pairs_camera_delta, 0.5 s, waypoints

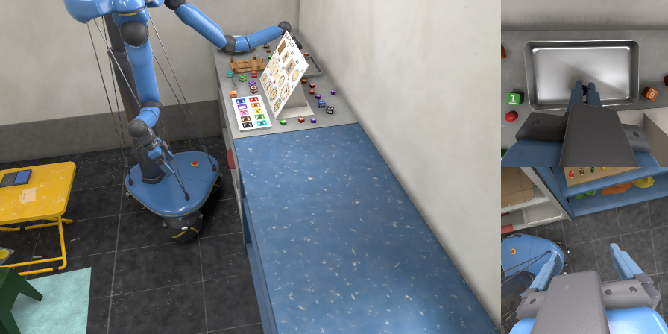R -343 -8 1785, 47 64 61, 14 62 -77, 94. L 288 -594 2380, 47 70 54, -5 63 -77, 11. Base. Camera 1884, -4 -77 -63

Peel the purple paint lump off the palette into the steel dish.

R: position x=+0 y=+0 z=+0 | L: position x=+2 y=+14 z=+8 rotation rx=+0.2 ry=+0.4 rz=-0.5 grip=-11 | base forward=+1 left=+0 turn_left=+0.0
